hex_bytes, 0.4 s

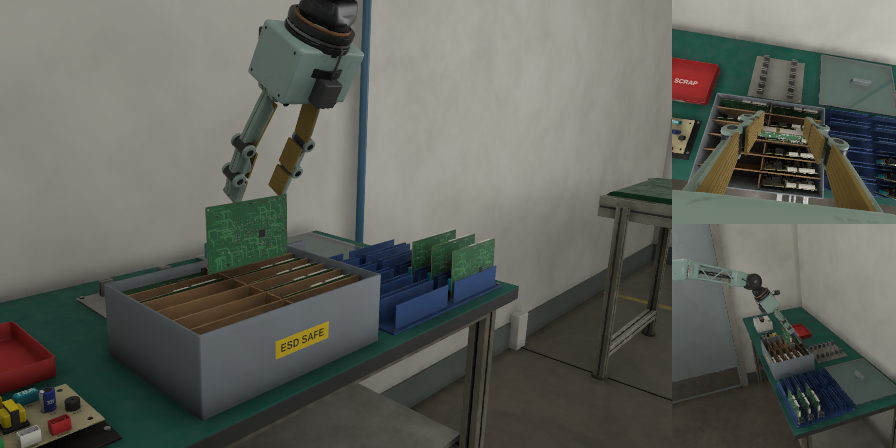R -112 158 887, -36 86 35, 69 -1 72, 74. Base. Camera 1160, 1 24 97, 100 -2 0

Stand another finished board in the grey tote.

7BA43982B7FB81C80C9F7800800800
